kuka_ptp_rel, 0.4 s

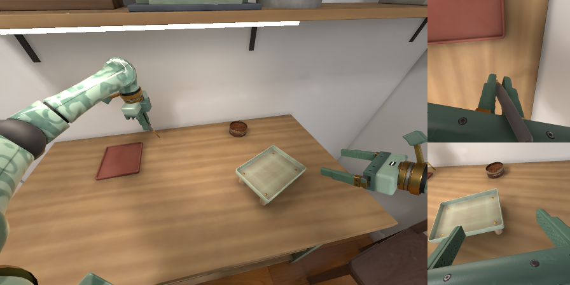R joints 130 56 -146 107 23 16 -120, 570 -207 148, 50 73 -48, 82 -57 -2, 110. L joints 78 57 -55 76 112 -117 -22, 574 445 114, 10 -1 -100, 96 25 9, 10. Torso joints 258. Base. Head 19 43. Camera 178 27 498, 69 24 -68, 32 -95 0

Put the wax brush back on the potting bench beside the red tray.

R: PTP_REL {A1 0.02, A2 0.05, A3 -0.03, A4 0.02, A5 -0.02, A6 0.03, A7 -0.02}
L: PTP_REL {A1 1.86, A2 -2.96, A3 0.54, A4 -16.19, A5 -4.47, A6 0.88, A7 -3.27}
L: GRIP(0.0)
